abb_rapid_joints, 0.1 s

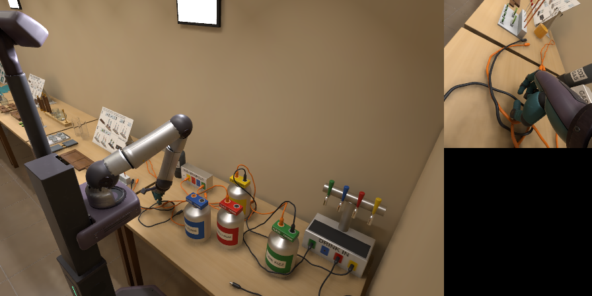R joints 19 69 21 120 -56 -20 -28, 373 130 821, 0 0 -100, 32 95 0, 6, tips 17 31 105, 18 61 106, 6 44 73, -10 40 65, -21 39 59. Torso joints 813. Base. Camera -298 -850 1809, 69 54 -49, 63 -78 1
MoveAbsJ [19.0,68.6,21.3,119.6,-56.3,-20.3,-27.9], vmax, fine, tool0;
g_MoveTo 6.0;
Set_thumb [17.3,31.1,104.9];
Set_index [18.3,60.7,105.8];
Set_middle [6.4,43.5,72.9];
Set_ring [-10.0,40.1,64.8];
Set_little [-21.5,39.1,58.6];
Set_torso [813.3];
Set_base [0.0,0.0,0.0];

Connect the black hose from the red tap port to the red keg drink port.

MoveAbsJ [18.9,68.7,21.2,119.5,-56.3,-20.3,-28.0], vmax, fine, tool0;
g_MoveTo 9.3;
Set_thumb [17.5,29.5,106.8];
Set_index [17.9,64.1,107.8];
Set_middle [6.4,43.6,74.2];
Set_ring [-9.9,40.1,66.2];
Set_little [-21.4,39.2,59.9];
